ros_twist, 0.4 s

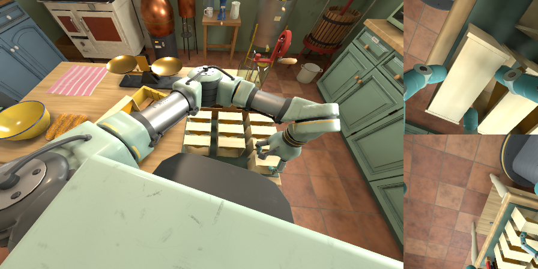R 290 -461 1137, 0 0 -100, 0 100 0, 142, tips 0 -82 147, 71 41 147, -71 41 147. L 342 -168 919, 0 0 -100, 27 96 0, 59, tips 0 37 147, 33 -19 147, -33 -19 146. Base. Head 18 59. Camera 88 17 1401, 48 16 -86, 31 -95 0

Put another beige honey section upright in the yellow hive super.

right_twist: {linear: {x: 0.000, y: 0.000, z: 0.000}, angular: {x: 0.00, y: 0.00, z: 0.00}}
right_gripper: {position: 0.142}
right_thumb: {thumb_x: 0.000, thumb_y: 0.000, thumb_z: 0.000}
right_index: {index_x: 0.000, index_y: 0.000, index_z: 0.000}
right_middle: {middle_x: 0.000, middle_y: 0.000, middle_z: 0.000}
left_twist: {linear: {x: 0.000, y: 0.000, z: 0.000}, angular: {x: 0.00, y: 0.00, z: 0.00}}
left_gripper: {position: 0.041}
left_thumb: {thumb_x: 0.000, thumb_y: -0.018, thumb_z: -0.002}
left_index: {index_x: -0.014, index_y: 0.009, index_z: -0.001}
left_middle: {middle_x: 0.013, middle_y: 0.008, middle_z: -0.002}
cmd_vel: {linear: {x: 0.000, y: 0.000}, angular: {z: 0.000}}
head: {pan: 0.00, tilt: 0.00}
